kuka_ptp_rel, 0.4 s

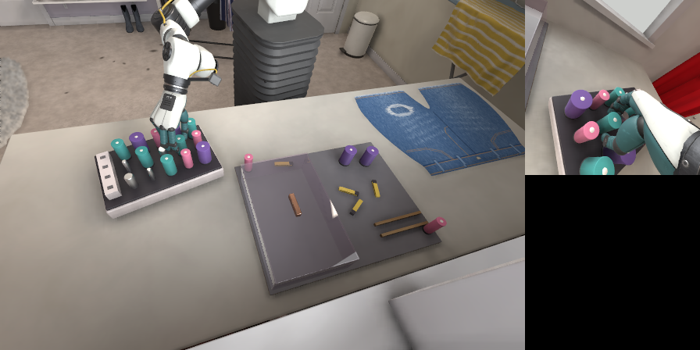R joints 13 63 98 33 -74 55, 488 -589 94, 4 -1 -100, 70 -71 4, 36, tips 15 22 124, 24 75 126, 6 72 125, -10 42 59, -21 40 53. Torso joints 227. Base. Camera 1000 -625 621, -49 31 -82, 45 89 8

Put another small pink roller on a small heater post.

PTP_REL {A1 2.31, A2 1.51, A3 1.67, A4 1.36, A5 -3.61, A6 0.59}
GRIP(37.0)
SET_thumb({thumb_x 0.0, thumb_y 1.1, thumb_z 0.1})
SET_index({index_x 0.2, index_y -2.5, index_z -0.6})
SET_middle({middle_x 0.0, middle_y -0.9, middle_z 0.5})
SET_ring({ring_x 0.2, ring_y -1.6, ring_z 4.2})
SET_little({little_x 0.4, little_y 0.2, little_z 3.4})
